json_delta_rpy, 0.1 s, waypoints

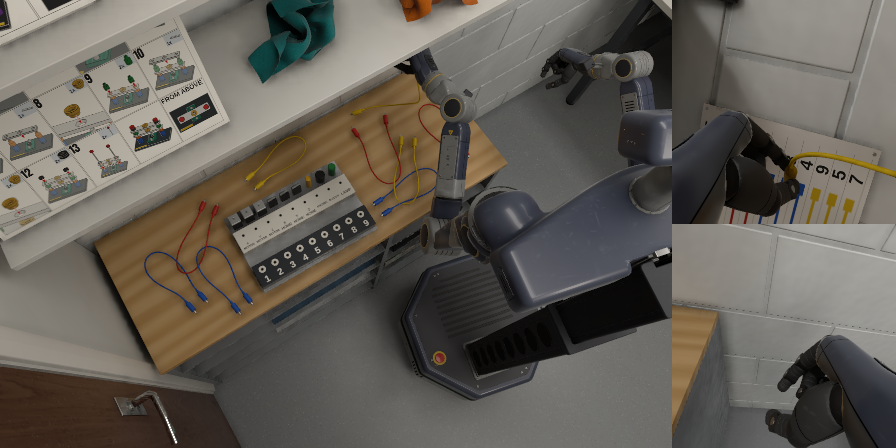R 509 -228 162, 3 41 -91, 100 -6 0, 11, tips 15 28 124, 15 65 125, 6 43 74, -10 40 66, -21 39 60. L 624 194 292, 62 58 -53, -77 31 -56, 2, tips 15 -35 124, 16 -59 126, 7 -45 62, -10 -43 56, -22 -42 51. Base. Camera -124 594 1444, 30 -11 -95, -31 -95 1

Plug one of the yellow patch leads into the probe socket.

{"right": {"position": {"x": 27.9, "y": 90.3, "z": -25.2}, "rotation": {"roll": 4.1, "pitch": -0.4, "yaw": -1.0}, "thumb": {"thumb_x": 0.1, "thumb_y": -0.2, "thumb_z": 0.0}, "index": {"index_x": -0.5, "index_y": 0.3, "index_z": 0.0}, "middle": {"middle_x": -0.1, "middle_y": 0.0, "middle_z": 0.0}, "ring": {"ring_x": 0.2, "ring_y": 0.1, "ring_z": -0.2}, "little": {"little_x": 0.1, "little_y": 0.2, "little_z": 0.1}}, "left": {"position": {"x": 0.9, "y": -10.0, "z": 67.1}, "rotation": {"roll": -1.3, "pitch": -4.3, "yaw": -4.1}, "grip": 0.00, "thumb": {"thumb_x": 1.2, "thumb_y": -9.9, "thumb_z": -2.9}, "index": {"index_x": 1.3, "index_y": 9.6, "index_z": -3.0}, "middle": {"middle_x": -0.1, "middle_y": 0.0, "middle_z": 0.7}, "ring": {"ring_x": -0.1, "ring_y": 0.3, "ring_z": -0.1}, "little": {"little_x": 0.0, "little_y": 0.0, "little_z": 1.1}}, "base": {"forward": 0.0, "left": -0.3, "turn_left": -0.1}}
